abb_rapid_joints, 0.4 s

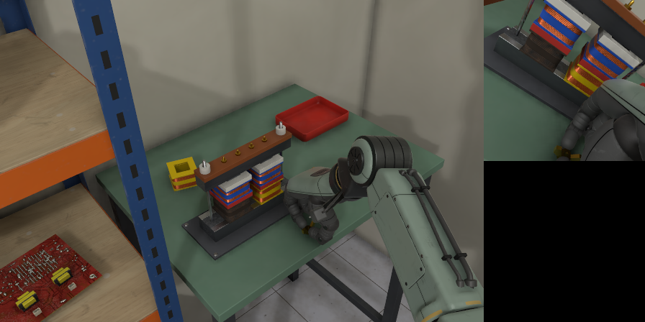R joints 17 -8 111 14 -69 -24, 508 -65 799, 0 0 -100, 100 9 0, 4, tips 22 38 128, 24 68 131, 8 54 76, -14 52 68. Torso joints 684. Base. Camera 2 288 1440, 72 -33 -61, -45 -89 -6
MoveAbsJ [17.2,-7.8,110.6,14.2,-68.8,-23.6], vmax, fine, tool0;
g_MoveTo 3.7;
Set_thumb [22.1,38.3,128.5];
Set_index [24.5,68.4,130.8];
Set_middle [8.2,53.7,76.4];
Set_ring [-13.5,52.2,67.7];
Set_torso [684.4];
Set_base [0.0,0.0,0.0];

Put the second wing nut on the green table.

MoveAbsJ [17.1,-7.8,110.6,14.2,-68.7,-23.6], vmax, fine, tool0;
g_MoveTo 12.8;
Set_thumb [23.1,30.8,129.4];
Set_index [23.5,78.0,130.8];
Set_middle [8.2,52.7,80.4];
Set_ring [-13.5,50.2,70.7];
Set_base [0.1,0.0,0.0];
